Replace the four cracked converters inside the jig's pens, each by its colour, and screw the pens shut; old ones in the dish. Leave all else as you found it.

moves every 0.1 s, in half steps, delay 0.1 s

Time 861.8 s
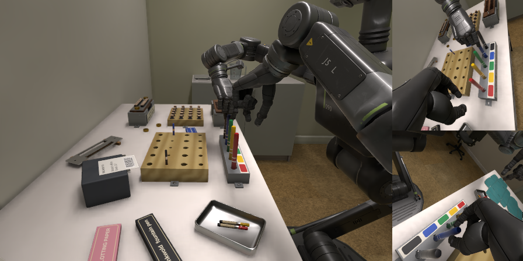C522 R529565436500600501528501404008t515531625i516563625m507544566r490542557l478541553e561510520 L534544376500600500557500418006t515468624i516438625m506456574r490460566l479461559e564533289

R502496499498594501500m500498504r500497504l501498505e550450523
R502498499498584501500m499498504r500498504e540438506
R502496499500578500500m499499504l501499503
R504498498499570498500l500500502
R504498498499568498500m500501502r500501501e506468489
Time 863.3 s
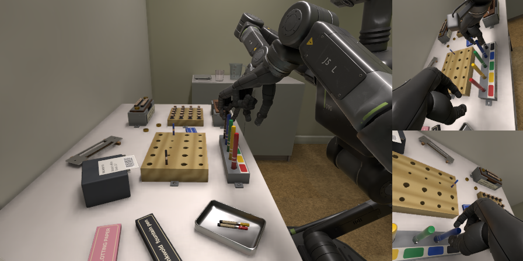C522 R529564436500600499416500555008t515531625i516563626m506544574r490540566l478539560e554490500 L534544376500600500557500418006t515468624i516438625m506456574r490460566l479461559e564533289

R503500501501618497500e486464405
R503498501502596499500t500506500i500495500e503454417
R503496501500552500500
R503496501500514500500t500506500i500494500
R502498504500496500500t500502499i500497499
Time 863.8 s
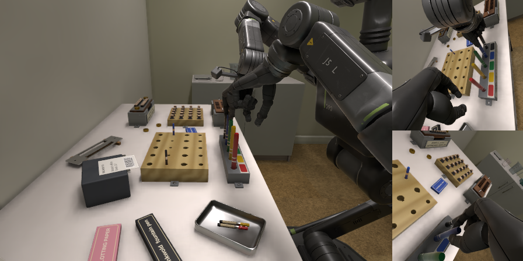C522 R529564436500600500476500597003t515534625i516561626m506544574r490540566l478539560e551482479 L534544376500600500557500418006t515468624i516438625m506456574r490460566l479461559e564533289

R501500502500474500500t501506498i501493498m500500499r500500499l501500499
R501500502500432500500t501510496i502490496m500500497r500500497l501500497e515490533
R503498501500398500500
R504496503500384500500t501510497m500500497r500500497
R502498504498382501500m500500497r500500497l501500497e538512599
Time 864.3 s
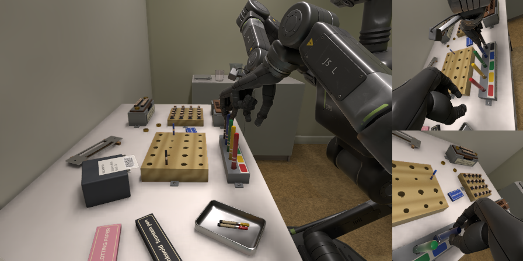C522 R529565436500600500431500573002t515535624i516559625m506544572r490540564l479539557e554481485 L534544376500600501557500418006t515468624i516438625m506456574r490460566l479461559e564533289

R501498502498384501500m500500497r500500497
R503496501500384500500
R503496501500388500500m500500497r500500497l500500498e557546612
R503498501498394501500e561536593
R501496502498404501500
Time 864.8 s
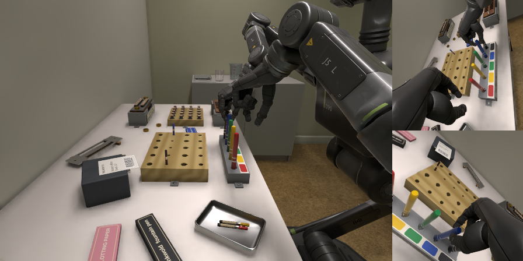C522 R529565436500600500402501479002t515535624i516559625m506544568r491540559l479539554e565488512 L534544376500600500557500418006t515468624i516438625m506456574r490460566l479461559e564533289

R501496502500418500500m500500497r499501498l500501498e538524548
R500498500500424500500
R500498500498426501500
R500496500498428501500t502510497m500501498r500501499l500501499e498552523
R501496502498428501500
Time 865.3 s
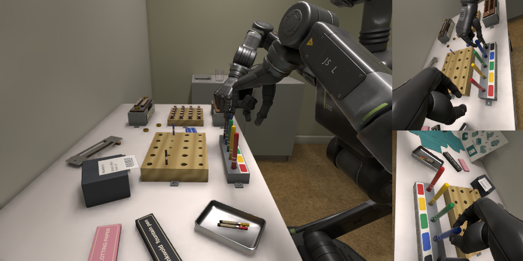C522 R529565436500600500440500420002t515535624i516559625m506544565r490540557l479540552e573495525 L534544376500600500557500418006t515468624i516438625m506456574r490460566l479461559e564533289

R501498502500424500500
R502498499500418500500m500500499r500502499l500501500
R502496499500412500500
R502496499500400500500e446534465
R502498499500388500500
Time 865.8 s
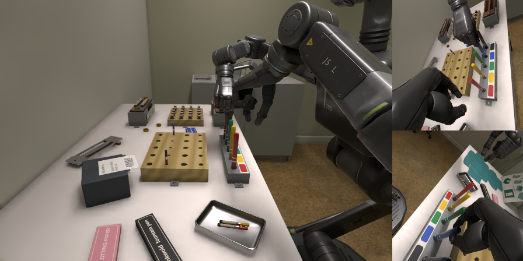C522 R529564437500600500507500400002t515535624i516559625m506545563r490543556l478542551e567508526 L534544376500600500557500418006t515468624i516438625m506456574r490460566l479461559e564533289

R502496499498384501500e431516433
R502496499498382501500
R502496499501382502500e436504415
R502498499501382502500
R503498501503382501500e450500411
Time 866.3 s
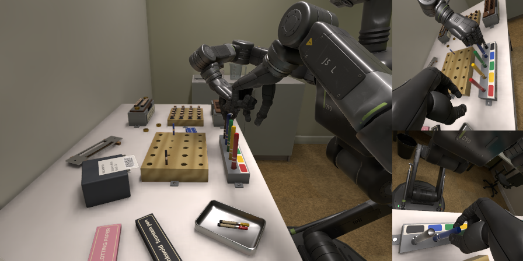C522 R529564436500600499589500453002t515535624i516559625m506545563r490543556l478542551e551513509 L534544376500600500557500418006t515468624i516438625m506456574r490460566l479461559e564533289

R503496501503396501500
R503496501503438501500
hold
hold
hold
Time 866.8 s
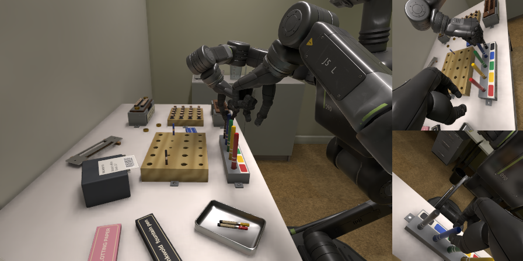C522 R529564436501600500599499511002t516535624i516559625m506545563r490543556l478542551e543514495 L534544376500600500557500418006t515468624i516438625m506456574r490460566l479461559e564533289

R501498502501502502500t501509498i501492498
R501496502501512502500t500504499i500496499
R501496502500550500500t500499500i500500499e514496529
R503498501498590501500i500501500
R502498504498614501500t500498500i500502500e544496581
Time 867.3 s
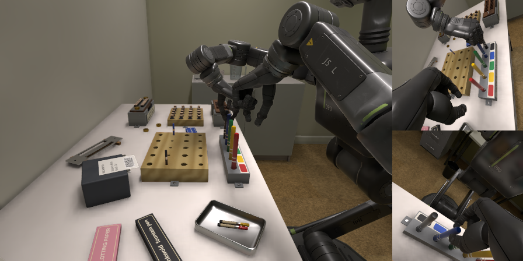C522 R529564436500600500599500488004t515534625i516560625m506545563r490543556l478542551e544514497 L534544376500600500557500418006t515468624i516438625m506456574r490460566l479461559e564533289

R504498503500616500500t500498500i500502500
R501498502500618500500t501497500i500502500e561490584
R503498501498618501500m500500501
R503498501498616501500t500498500m500500502r500497503l500500503e575478575
R503498501498616501500i499500500m500499507r500498506l501498505
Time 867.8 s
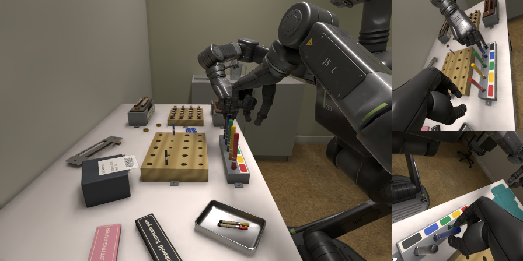C522 R529564436500600501550501414008t516531625i516563625m506545563r490543556l478542551e558512518 L534544376500600500557500418006t515468624i516438625m506456574r490460566l479461559e564533289

R502496499498604501500i499500500m500499505r500499505l501497505e561460540
R504498498498588501500m500499507r500500503l501498504e547450520
R502498499500580500500m500500505r500500502l500500503
R502498499500576500500m500500505r500500502l500500502
R503498501500574500500r500500502l500500502
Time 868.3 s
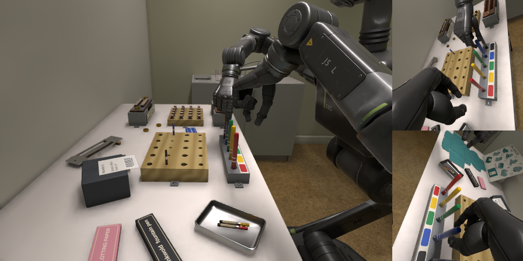C522 R529564436500600500460500408009t516530625i515563626m507543572r490541562l479540558e572501526 L534544376500600500557500418006t515468624i516438625m506456574r490460566l479461559e564533289

R504498500500570500500r500500502e502478490
R503498501500576500500r500500502e483510492
R500498500500582500500r500500502e466518485
R497496499498588501500
R499498498500598500500
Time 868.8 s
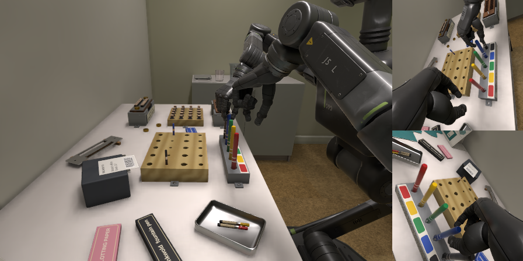C522 R529564437501600500412501453009t516530625i515563626m507543574r490540565l479539559e571497524 L534544376500600500557500418006t515468624i516438625m506456574r490460566l479461559e564533289

R502498499500608500500e439454407
R502498499501614502500
R500498500503616501500e441460382
R502498499502618499500
R503498501502620499500e458482396
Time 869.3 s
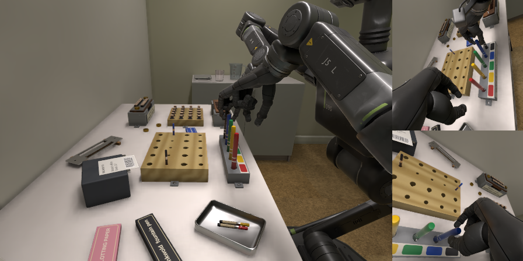C522 R529564436500600499411500546009t516530625i515563626m507543574r490540566l479539559e556489502 L534544376500600500557500418006t515468624i516438625m506456574r490460566l479461559e564533289

R503498501501618497500e474482406
R503498501502612499500t499503500i500497500e491470414
R503498501500576500500t500506500i501495500e501474445
Rt500506500i501494500
R504498503500502500500t500506500i501494500
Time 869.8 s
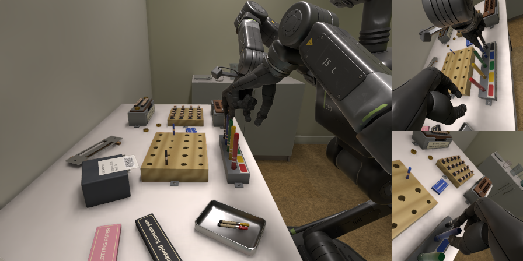C522 R529564436500600500476500597004t515533625i516561626m507544574r490540566l479539559e551483480 L534544376500600500557500418006t515468624i516438625m506456574r490460566l479461559e563533289

R504500503500488500500t500503499i500496499
R501500502500454500500t500507497i501493497m500500499r500500499l500500499
R501500502499414498500t500510496i501491496m500500497r500500497l501500497
R504498503500388500500e528496573
R504496503498382501500i502491497m500500497r500500497
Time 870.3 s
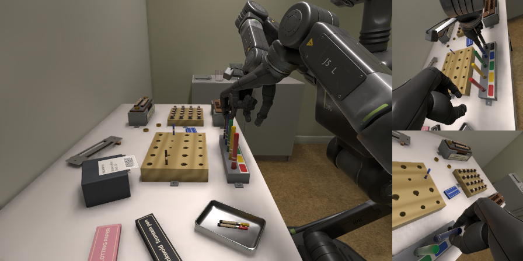C522 R529564436501600500439500579002t515535624i516559625m507544572r490540564l479539557e552482484 L534544376500600501557500418006t515468624i516438625m506456574r490460566l479461559e564533289

R504496503498384501500m500500497r500500497l500500498e542516604
R503498501500384500500m500500497l500500498
R503498501500384500500m500500497r500500497l500500498e556540615
R501498502498388501500m500500497r500500497l500501498
R502496504498400501500e559534583
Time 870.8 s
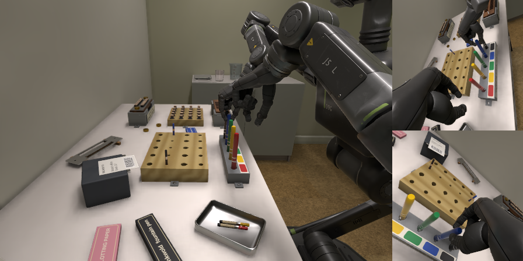C522 R529564436501600501401501489001t515535624i517559625m507544568r490540560l479540554e563487510 L534544376500600500557500418006t515468624i516438625m506456574r490460566l479461559e564533289

R502498504498412501500t501509498m500500497r500501498l500501498
R501498502498420501500e534520539
R500498500498424501500
R498496501498426501500m500501498r499501499l500501499e506544526
R498496501497428499500e489574525
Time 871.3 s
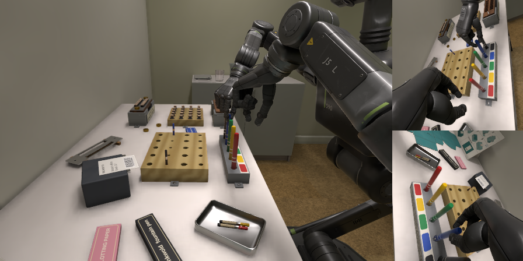C522 R529564436500600501435500424001t515535625i517559625m507544564r491541557l479541552e573494524 L534544376500600500557500418006t515468624i516438625m506456574r490460566l479461559e564533289

R498498501499422498500e475588516
R500498500500416500500r500501499e467588504
R501496502498410501500e456582485
R501498502500398500500
R500498500500388500500
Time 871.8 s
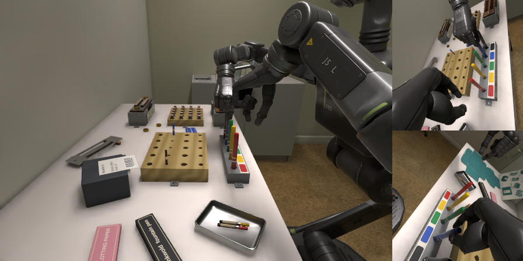C522 R529564437500600500502500400002t516535625i517559625m507545563r490542556l478542551e567514527 L534544376500600500557500418006t515468624i516438625m506456574r490460566l479461559e564533289

R501496497500382500500e430514431
R502496499500382500500
R502496499501382502500e432498410
R502498499501382502500e440490409
R502496499503382501500
